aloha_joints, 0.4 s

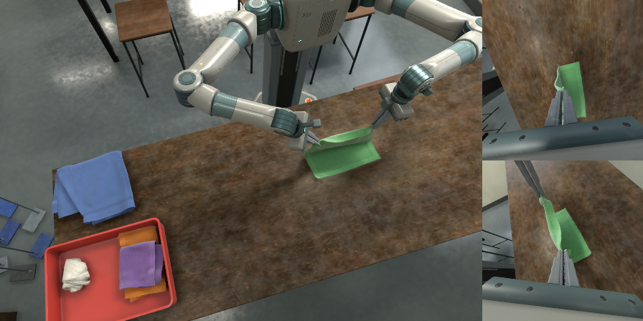R joints 97 54 -92 108 -65 65 -8, 580 -168 179, 1 56 -83, 85 -45 -29, 2. L joints 97 31 -86 104 -80 88 -16, 582 80 182, 0 -14 -99, 100 -1 1, 4. Torso joints 735. Base. Camera 1034 -548 1238, -40 8 -91, 28 96 -4
[1.700, 0.532, -1.503, 1.815, -1.401, 1.539, -0.285, 0.03, 1.687, 0.936, -1.605, 1.880, -1.127, 1.127, -0.139, 0.02, 0.735, 0.000, 0.000, 0.000]

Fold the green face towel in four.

[1.655, 0.569, -1.523, 1.974, -1.451, 1.493, -0.173, 0.02, 1.670, 1.000, -1.667, 2.030, -1.193, 1.033, -0.079, 0.02, 0.733, 0.000, 0.000, 0.000]
